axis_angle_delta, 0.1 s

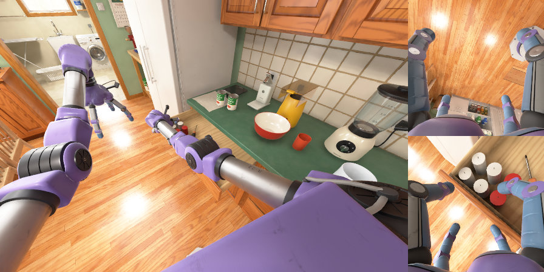R 900 -81 145, 62 -23 -75, -78 -18 -60, 120, tips 0 -70 179, 69 0 179, -6 70 179, -69 0 179. L 778 203 374, -1 7 -100, -17 -98 -7, 195, tips 0 110 179, 110 0 179, 0 -110 179, -110 0 179. Camera 95 -31 791, 66 -28 -70, -39 -92 0

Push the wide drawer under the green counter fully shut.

right position: 0.7 -3.3 0.0; rotation: -0.84 -0.52 -0.14 5.6; gripper: 12.0; thumb: 0.0 0.0 0.0; index: 0.0 0.0 0.0; middle: 0.6 -0.1 0.0; ring: 0.0 0.0 0.0
left position: 0.0 -0.1 0.0
